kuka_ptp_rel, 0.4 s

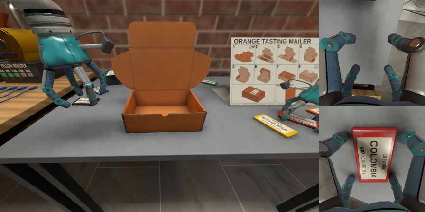R joints 37 65 -40 72 74 -81 101, 472 -522 791, 0 0 -100, -3 -100 0, 99, tips 0 -56 123, 57 0 123, 0 56 123, -56 0 123. L joints 61 50 -52 115 80 -98 124, 406 189 921, 1 -5 -100, -62 -78 3, 69, tips 0 42 123, 41 0 123, 0 -41 123, -42 0 123. Torso joints 433. Base. Head 0 33. Camera 165 1 1046, 84 0 -54, 0 -100 0

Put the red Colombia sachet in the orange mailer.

R: PTP_REL {A1 0.04, A2 0.62, A3 0.33, A4 0.87, A5 0.26, A6 -0.57, A7 0.35}
R: GRIP(86.1)
R: SET_index({index_x -4.3, index_y 0.0, index_z 0.6})
R: SET_middle({middle_x 0.0, middle_y -3.8, middle_z 0.2})
R: SET_ring({ring_x 5.0, ring_y 0.0, ring_z 0.3})
L: PTP_REL {A1 -0.09, A2 0.14, A3 0.05, A4 0.19, A5 0.00, A6 0.05, A7 0.02}
L: GRIP(70.1)
